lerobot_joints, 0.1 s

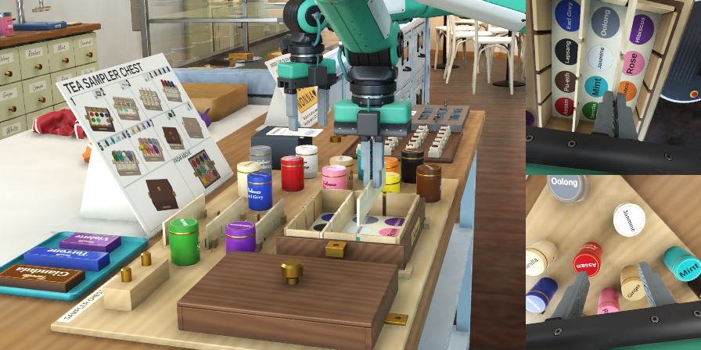R joints 95 49 -98 90 -87 85 -102, 643 -314 137, 0 1 -100, -61 -79 0, 61. L joints 111 16 -116 114 101 -64 2, 454 5 117, 0 0 -100, -100 0 0, 3. Torso joints 556. Base. Camera 231 1196 451, 31 -92 -26, -95 -31 -3
{"right_j1.pos": 94.6, "right_j2.pos": 49.1, "right_j3.pos": -97.9, "right_j4.pos": 90.1, "right_j5.pos": -86.8, "right_j6.pos": 85.4, "right_j7.pos": -101.6, "right_grip.pos": 56, "left_j1.pos": 110.8, "left_j2.pos": 15.8, "left_j3.pos": -116.4, "left_j4.pos": 114.4, "left_j5.pos": 100.9, "left_j6.pos": -63.6, "left_j7.pos": 1.7, "left_grip.pos": 3, "t1.pos": 556.4, "forward.pos": 0.0, "left.pos": 0.0, "turn_left.pos": 0.0}

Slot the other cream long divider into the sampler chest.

{"right_j1.pos": 94.5, "right_j2.pos": 49.1, "right_j3.pos": -97.9, "right_j4.pos": 90.1, "right_j5.pos": -86.8, "right_j6.pos": 85.4, "right_j7.pos": -101.6, "right_grip.pos": 56, "left_j1.pos": 110.4, "left_j2.pos": 15.7, "left_j3.pos": -116.6, "left_j4.pos": 114.3, "left_j5.pos": 100.4, "left_j6.pos": -63.4, "left_j7.pos": 1.8, "left_grip.pos": 0, "t1.pos": 556.4, "forward.pos": 0.1, "left.pos": 0.2, "turn_left.pos": 0.0}
